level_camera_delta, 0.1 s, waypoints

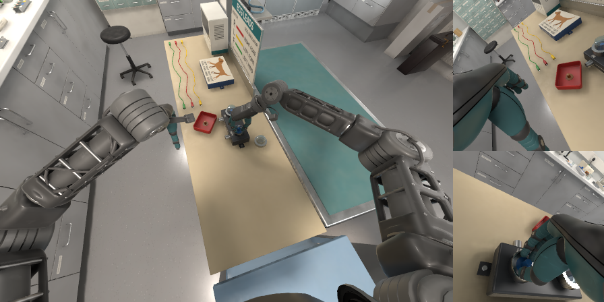R 58 555 404, 0 100 0, -100 0 5, 16, tips 15 32 124, 24 63 126, 6 63 125, -10 41 63. L -171 412 290, 0 100 0, 29 0 -96, 96, tips 15 12 123, 21 -106 124, 4 -106 125, -13 -107 122. Camera 625, 0 89 46, 100 0 0

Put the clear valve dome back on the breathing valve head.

R500496500500501500501t500500500m500499500r500500502 L500500500
